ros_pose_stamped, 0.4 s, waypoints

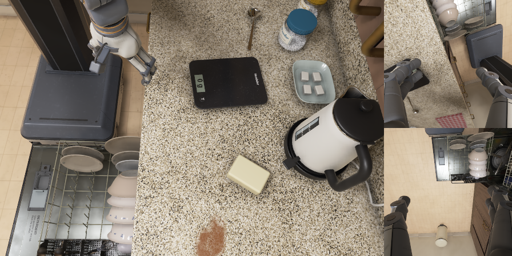R 641 22 1216, 0 0 -100, 0 100 0, 126, tips 0 -75 146, 12 74 147, -12 74 147. L 462 456 1123, -11 1 -99, -38 -93 3, 93, tips 0 57 146, 12 -53 147, -12 -53 147. Camera 837 566 1660, -40 7 -91, -1 100 7
right_pose: {position: {x: 0.6410, y: 0.0215, z: 1.2165}, orientation: {x: 0.000, y: -1.000, z: 0.001, w: 0.001}}
right_gripper: {position: 0.1261}
right_thumb: {thumb_x: 0.0000, thumb_y: -0.0749, thumb_z: 0.1456}
right_index: {index_x: 0.0115, index_y: 0.0736, index_z: 0.1467}
right_middle: {middle_x: -0.0115, middle_y: 0.0736, middle_z: 0.1467}
left_pose: {position: {x: 0.4622, y: 0.4565, z: 1.1234}, orientation: {x: 0.980, y: -0.193, z: -0.053, w: 0.007}}
left_gripper: {position: 0.0928}
left_thumb: {thumb_x: 0.0000, thumb_y: 0.0573, thumb_z: 0.1460}
left_index: {index_x: 0.0115, index_y: -0.0526, index_z: 0.1469}
left_middle: {middle_x: -0.0115, middle_y: -0.0526, middle_z: 0.1469}

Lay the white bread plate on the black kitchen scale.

right_pose: {position: {x: 0.6406, y: 0.0213, z: 1.2169}, orientation: {x: 0.000, y: -1.000, z: 0.000, w: 0.000}}
left_pose: {position: {x: 0.4724, y: 0.4165, z: 1.0234}, orientation: {x: 0.911, y: -0.396, z: -0.114, w: 0.032}}
left_gripper: {position: 0.0662}
left_thumb: {thumb_x: 0.0000, thumb_y: 0.0460, thumb_z: 0.1460}
left_index: {index_x: 0.0115, index_y: -0.0351, index_z: 0.1469}
left_middle: {middle_x: -0.0115, middle_y: -0.0351, middle_z: 0.1469}
